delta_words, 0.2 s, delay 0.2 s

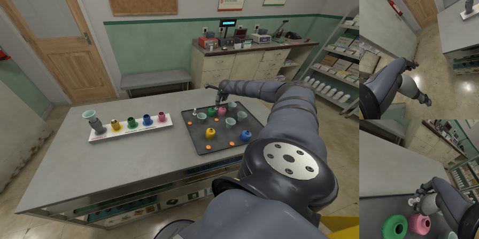R 264 542 704, 0 100 0, 34 0 94, 13, tips 15 29 124, 24 57 126, 7 58 125, -10 40 66, -22 39 60. L -578 297 -183, 0 100 0, 65 0 -76, 96, tips 15 12 123, 21 -106 124, 4 -106 125, -13 -107 122, -28 -104 102. Base. Head -41 45. Camera 592, 0 70 71, 100 0 0

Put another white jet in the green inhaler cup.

R left 1 up 3 close 13t499504499i500495499m500497499r500500500l500500500 L right 0 B500500500
